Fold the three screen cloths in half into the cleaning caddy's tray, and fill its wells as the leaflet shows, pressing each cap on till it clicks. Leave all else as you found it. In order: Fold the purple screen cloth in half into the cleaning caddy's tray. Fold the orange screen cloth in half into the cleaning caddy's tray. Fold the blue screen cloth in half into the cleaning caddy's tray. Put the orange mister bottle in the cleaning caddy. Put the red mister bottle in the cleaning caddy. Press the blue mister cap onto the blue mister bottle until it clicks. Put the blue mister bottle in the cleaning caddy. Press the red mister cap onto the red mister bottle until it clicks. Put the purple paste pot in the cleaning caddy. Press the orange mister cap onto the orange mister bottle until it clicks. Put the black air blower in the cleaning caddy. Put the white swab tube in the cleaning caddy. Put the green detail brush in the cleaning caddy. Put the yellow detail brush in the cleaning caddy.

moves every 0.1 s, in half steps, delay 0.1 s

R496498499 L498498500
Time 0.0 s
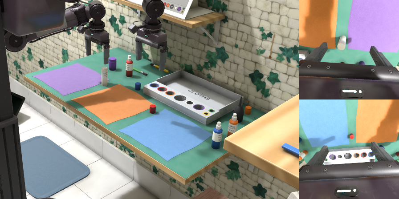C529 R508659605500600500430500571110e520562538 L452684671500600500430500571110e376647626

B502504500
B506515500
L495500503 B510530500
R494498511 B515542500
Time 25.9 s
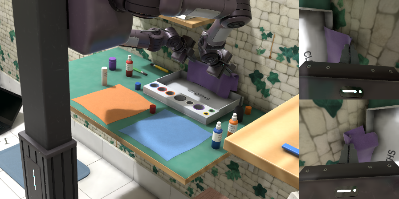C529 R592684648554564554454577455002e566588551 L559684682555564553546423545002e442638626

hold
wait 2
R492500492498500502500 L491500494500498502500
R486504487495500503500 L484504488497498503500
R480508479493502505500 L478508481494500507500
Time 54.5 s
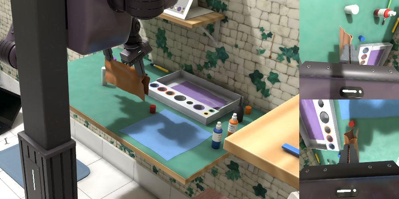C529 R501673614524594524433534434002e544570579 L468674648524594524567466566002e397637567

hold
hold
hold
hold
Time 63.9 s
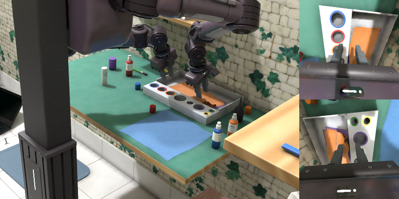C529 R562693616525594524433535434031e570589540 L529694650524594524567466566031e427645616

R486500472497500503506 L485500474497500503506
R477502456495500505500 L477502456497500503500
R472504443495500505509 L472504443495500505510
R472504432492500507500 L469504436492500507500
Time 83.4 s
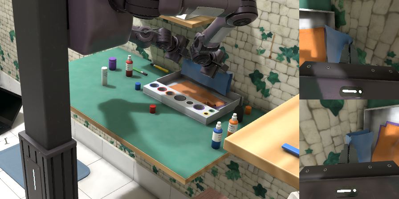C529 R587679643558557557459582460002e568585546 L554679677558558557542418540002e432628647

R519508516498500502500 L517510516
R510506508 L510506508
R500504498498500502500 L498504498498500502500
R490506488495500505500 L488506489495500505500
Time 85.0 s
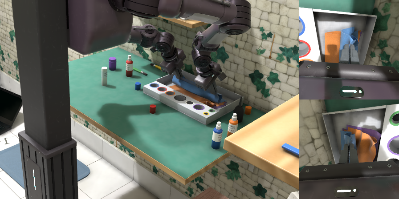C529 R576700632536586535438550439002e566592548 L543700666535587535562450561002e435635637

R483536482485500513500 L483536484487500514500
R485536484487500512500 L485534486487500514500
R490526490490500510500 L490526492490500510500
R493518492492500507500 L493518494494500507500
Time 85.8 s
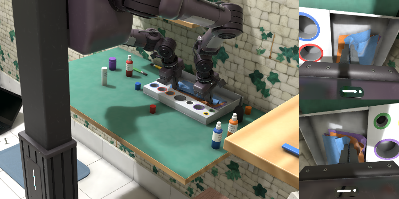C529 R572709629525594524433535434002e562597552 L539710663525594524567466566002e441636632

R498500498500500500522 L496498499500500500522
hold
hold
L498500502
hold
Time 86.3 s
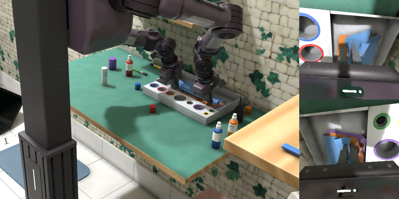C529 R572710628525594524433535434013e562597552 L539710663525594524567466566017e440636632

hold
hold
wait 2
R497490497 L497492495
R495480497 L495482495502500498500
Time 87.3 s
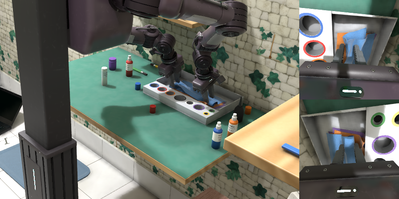C529 R571704627526593525433536435024e565594549 L538704661526593525567464565024e437637632

R475468472500500500500e514478485 L478468471
R474474468498500502507 L474472468500500502507
R474478468 L474478468498500502500
R476480468498500502500 L476480470498500502507
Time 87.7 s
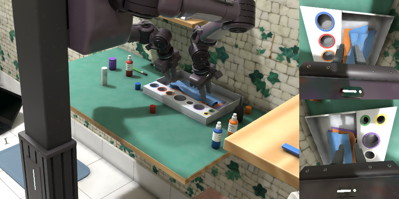C529 R566697621526593526433536435031e568589544 L533697656525593525567464565025e432640629

R481484475 L481484475
R487488483498500502500 L487488483500500502500
L493494492
hold
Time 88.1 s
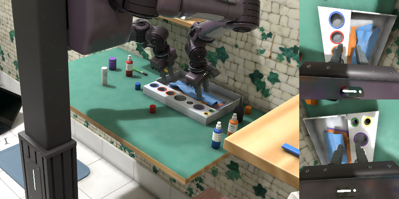C529 R562694616525594525433535434031e570587540 L529694651525594524567465565032e428642625

hold
R497498497
hold
R500498500
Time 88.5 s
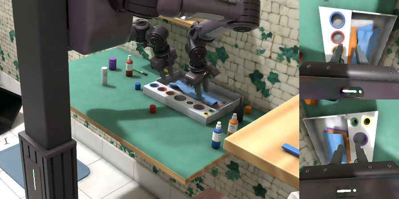C529 R562693616525594524433534434031e570587540 L529694650524594524567466566032e428642625

R503500505 L503500505503500497500
R506504510502500500503 L512504513505500495503
R513506517502500498500 L517508524508500492500
R519510525503500497504 L524510532511500488500
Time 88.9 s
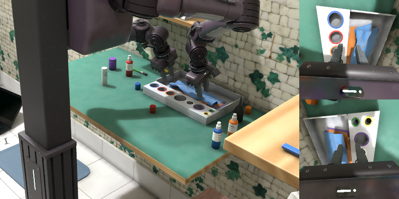C529 R563694617525594524433535434031e570588541 L530694651526593526567463565032e428641627

R520510529 L525510534511500488500
R519512527 L525512536511500488500
R519512525 L525512534508500490500
R518512520 L525512534508500493500
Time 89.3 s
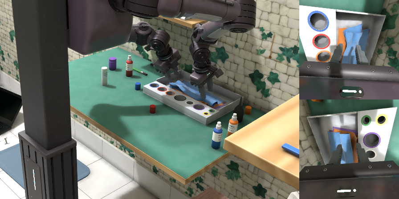C529 R568696623526593525433536435035e568590545 L536697659534588533563453562032e429636635

R516510520500500502500e486506528 L526512532505500495500
R515512516498500502500 L522514529503500497500
R512508513 L516510522502500498500
R507504508500500502500 L510506512
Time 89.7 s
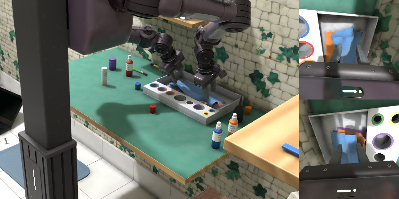C529 R572699628525594524433535434035e565591549 L542700667537585537561448560035e434634638

L505500505
R498498500500500500500 L500498500500500498500
hold
R498500498
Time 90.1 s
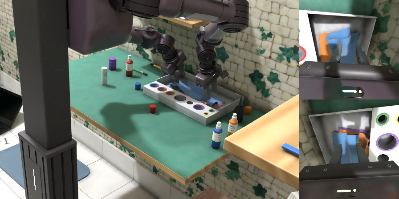C529 R573700629524594524433534434035e565592550 L544701669538585537560447560035e436633638

hold
hold
R500498498
hold
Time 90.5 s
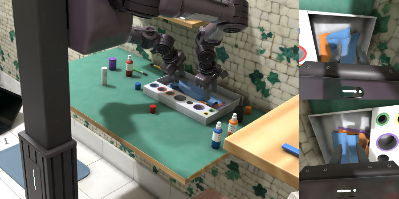C529 R573700629524594524433534434035e565592551 L544701669538585537560447560035e436633639

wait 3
Re499504504 Le506504501
Re502506502 Le504512501
R498496498e502510500 L498496500e504518501
Re504512499 Le504522501
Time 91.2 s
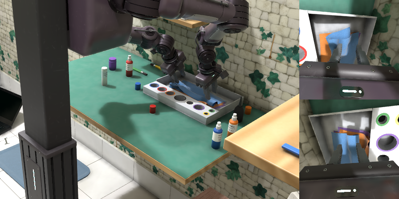C529 R573701629524594524433534434035e565592550 L544701669538585537560447560035e435634639

Re504514499 Le504528501
Re504518499 Le504534501
Re507520497 Le504538501
Re505520497 Le504540499
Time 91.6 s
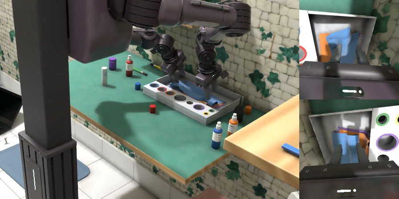C529 R573700629524594524433534434035e567595549 L544701669538585537560447559035e435641639

Re505520497 Le507540497
Re505522497 Le509540496
Re505522497 Le509542496
Re502522498 Le511544494
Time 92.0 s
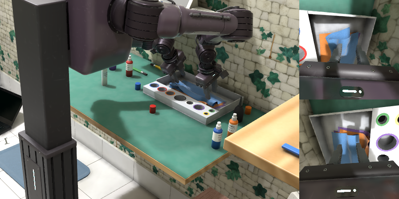C529 R573700629524594524433534434035e568599547 L544701669538585537560447560035e434650639

Re502522498 Le512542492
Re502520498 Le512536492
R498500498e500516500 Le511530494
Re500514502 Le513524497
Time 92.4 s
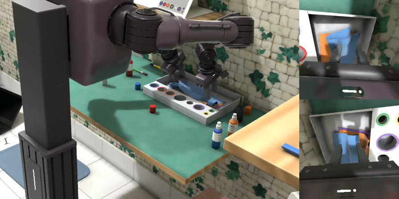C529 R573700629524594524433534434035e570603545 L544701669538585537560447560035e435660637

Re500514502 L498500498e511520496
L498500500e509514498
R498500500 Le508506500
hold
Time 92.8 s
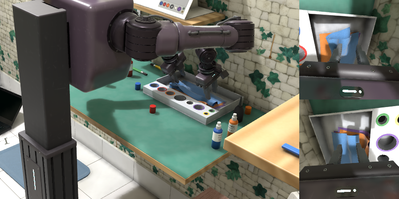C529 R573700629524594524433534434035e570606545 L544701669538585537560447560035e436665636

hold
hold
L497500503500500502497
L496502509497500503488
L495504515495500503500
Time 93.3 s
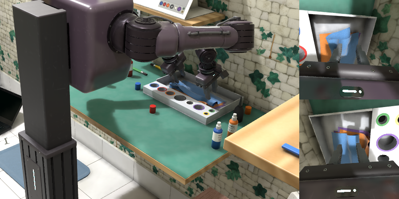C529 R573700629524594524433534434035e570606545 L544701669537585537561448560035e437665636

L493506521495500505477
L493506525494500507500
L493506525492500508494
R498498498 L491506525492500508500
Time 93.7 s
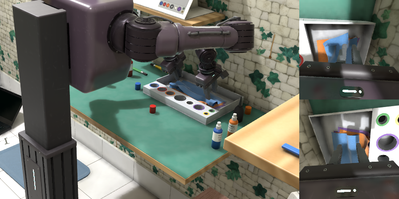C529 R573700629524594524433534434035e570606545 L543703674534588534563452562012e440665635

L493508525492500508495
L493514523490500510500
L495520515490500510500
L496522509490500510500
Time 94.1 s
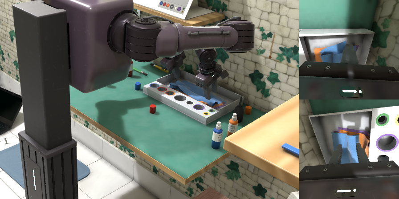C529 R573700629524594524433534434035e570606545 L542705679527592527566462565000e446663634

L497522505492500507500
L498520502497500503500
L498518500
L498510500
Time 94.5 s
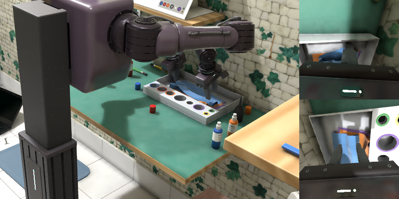C529 R573700629524594524433534434035e570606545 L542711681522595522568469567000e450660635

L496510499
hold
hold
L500508502
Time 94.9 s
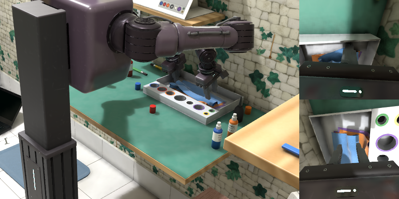C529 R573700629524594524433534434035e570606545 L542711681523595522568468566000e450660636

L503504505
L507504508
L508504510
L508504510
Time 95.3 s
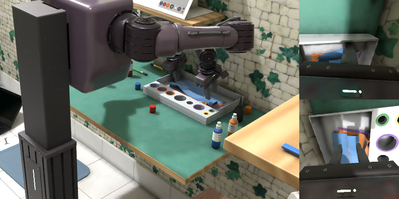C529 R573701629524594524433534434035e570606545 L543711682522595522568469566000e451659636

L508504510
L508504510
L508504510
L508504510
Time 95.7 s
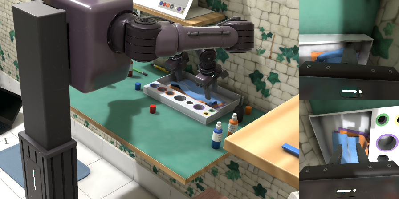C529 R573700629524594524433534434035e570606545 L546711685522595522568469566000e454656638

L508504510
L508504508
L507504508
hold
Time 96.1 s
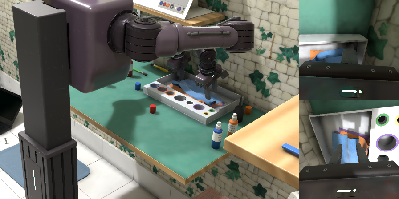C529 R573700629524594524433534434035e570606545 L548711687522595522568469566000e456653639

hold
L498504500
hold
hold
hold
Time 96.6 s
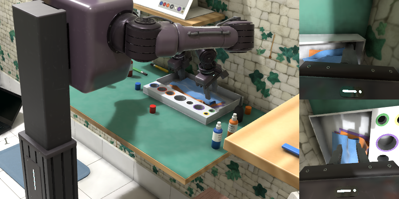C529 R573700629524594524433534434035e570606545 L549711688522595522568469566000e457652640

L497496497502498498500
L495486495505498495500
L490474490508500492500
L486466479511500488500
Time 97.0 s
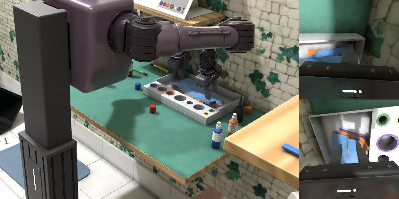C529 R574701629524594524433534434035e570606545 L548710687524594524567466566000e455654639

L482466469511500488500
L482472461510500490500
L480476461510500492500
L480478459508500492500
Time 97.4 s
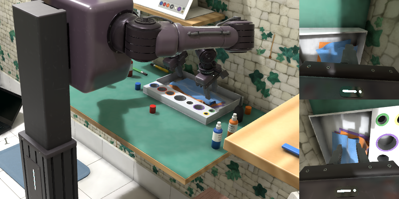C529 R573700629524594524433534434035e570606545 L545703680532589532563455563000e445661637

L483478457508500492500
L481480457505500495500
L481482457
L483484455
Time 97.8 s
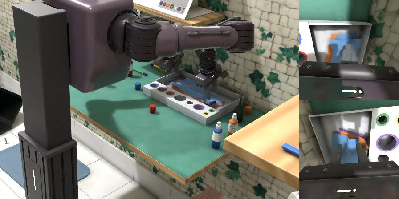C529 R573700629524594524433534434035e570606545 L541698671536586536561449560000e437666634

L485486454
L485488456
L487492466498500502500
L490494479
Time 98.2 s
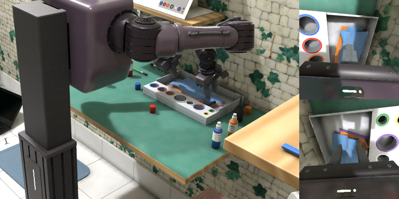C529 R573700629524594524433534434035e570606545 L537696662536586536561449560000e434669629

L496496489
hold
hold
hold
R502498500500500500497 L500502502500500502500
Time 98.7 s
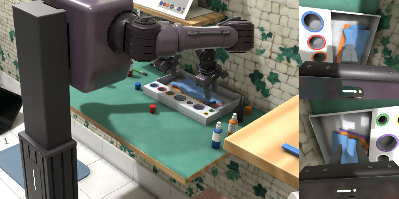C529 R573700629524594524433534434035e570606545 L537695660536587535561450561000e435670627

R505500503 L501504506497500505500
R508502508498500502500 L503508513492500507500
R512504511 L505512515490500508500
R516504512498500502482 L504514517490500510500
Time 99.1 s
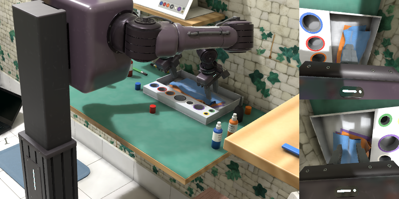C529 R575701630524594523433533434033e570606546 L538696662533589533563454562000e438670625

R516504512498500502475 L506514518490500510500
R515504514497500503500 L506514518492500510500
R516506512497500503495 L505518515492500510500
R514512511 L503520513492500508500
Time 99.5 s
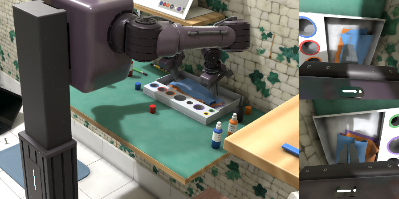C529 R579702633522595521432531433004e568607549 L539700666525593525567464565000e446668623

R510518508498500502500 L502522511492500507500
R507520506497500503500 L501522504495500505500
R503520503 L500522502497500503500
R502518500 L498520502498500502500
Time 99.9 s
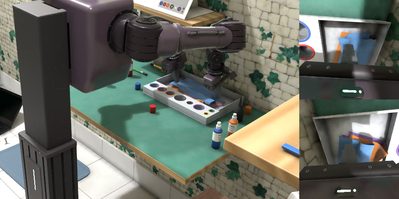C529 R582706635520596519431528433000e566610553 L541705668520596520569472567000e451666625

R500516498498500502500 L498516502498500502500
R500510500 L500512500
R500506500 L500508500
hold
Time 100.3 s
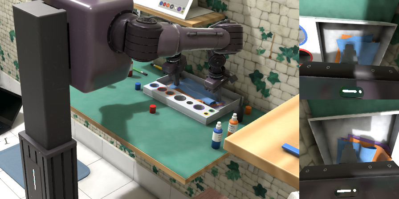C529 R582710636519597518431526432000e565612555 L541710669519597518569474568000e451665626

hold
hold
hold
R498504500 L498502500
R498506498 L498506500
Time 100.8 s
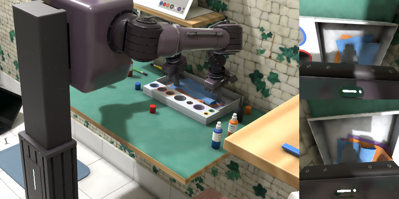C529 R582710636519597518431526432000e564612555 L541710669519596518569474568000e451665627

R498506498
hold
hold
R502506500 L497502497
R505504505 L495502493
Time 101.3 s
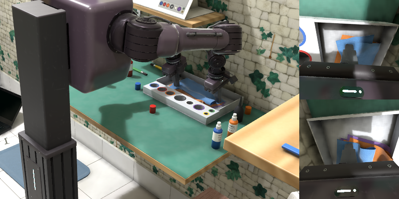C529 R582711636519596519431526432000e564613555 L541711669519596519569474568000e450665627

R507504506 L493502492
R509504506 L494502490
R509504506 L492502490
R509504506 L492502490
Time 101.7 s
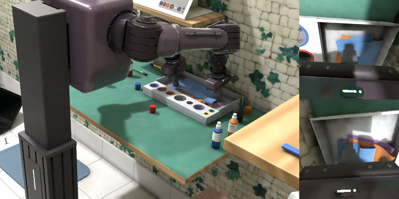C529 R584711637518597518431526432000e563613557 L540711668519596519569473568000e450665626

R509504506 L492502490
R509504506 L494502490
R509504506 L493502492
R507504506 L493502492
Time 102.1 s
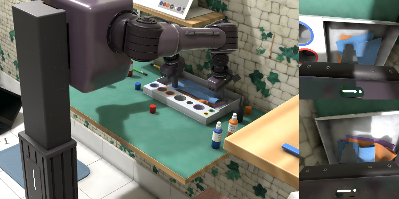C529 R586711639518597518431526432000e562613559 L539711666519596519569473568000e449666625

hold
hold
hold
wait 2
R501494496503500497500 L497494497500500500500
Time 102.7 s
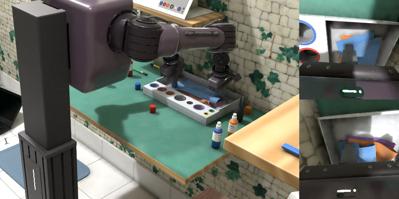C529 R587711640518597518431526432000e561614560 L538711665519596519569473568000e448667624

R497484493503500495500 L495482495503500497510
R494468489506500493500 L494466490508500492506
R487456485510500492510e526474467 L490454490510500490514
R481458473510500490500e528470457 L483458482510500490500
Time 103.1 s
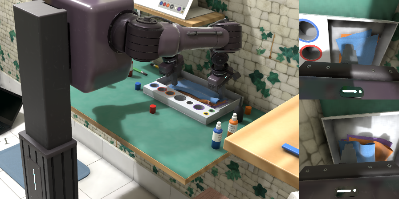C529 R587706639522595522432531433000e564611556 L538706664523595522568468567003e446668623

R476468462508500492519 L482466478510500490512
R472474457506500493500 L484474480510500492500
R471480457505500495528 L485482482508500492513e468500507
R472480457505500495500 L487486485506500493500e470498508
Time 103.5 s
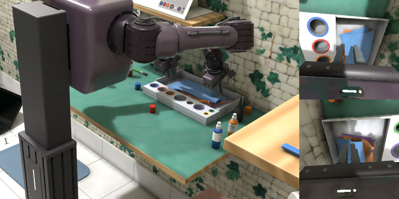C529 R581699631528592528435539435015e570606545 L534699660529591530565458564029e440672620

R471480455505500495514 L487484483506500493507
R471482455505500495500 L485484482505500495500
R474482460505500495504 L487486485505500495503
R480486469505500495500 L490490488505500495500
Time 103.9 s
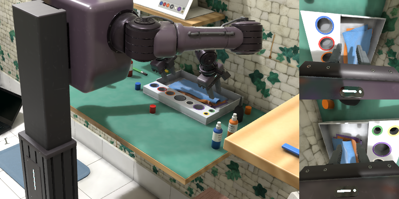C529 R575695622532589532436545437040e573603535 L532695657534588533563453562040e433672621

R486492481 L493492492
R492496490
hold
R498498500
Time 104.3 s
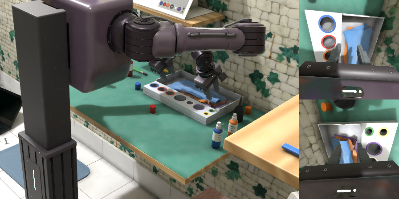C529 R573694618533588533437547438040e574603530 L531694655535587535562450561040e430672622

L496498499
hold
hold
hold
R496498499 L496500499
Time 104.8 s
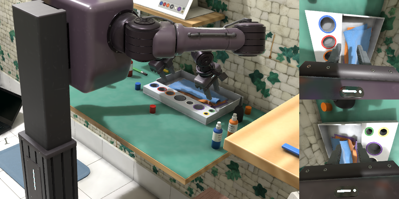C529 R573694618533588533437547438040e574603530 L530694655535587535562451561040e430673622

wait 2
R498498500
L498498500
R500500502500500500497 L499500504500502500500
R501500506 L504502511500504502500
R503502513498500502500 L508504520497506505500
R508506520 L512508527492510508500
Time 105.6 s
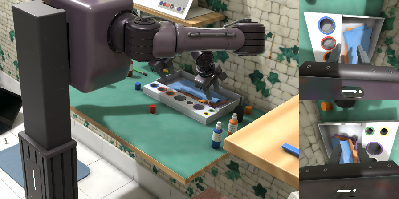C529 R573694619533588533437547438040e574603531 L531695657535587534563451560040e431672622

R511508525497500503500 L516512532492512510503
R511508527497500503486 L517512536492514510500
R511508527497500503478 L516510538492514510500
R511506527495500503500 L517510536492512510500
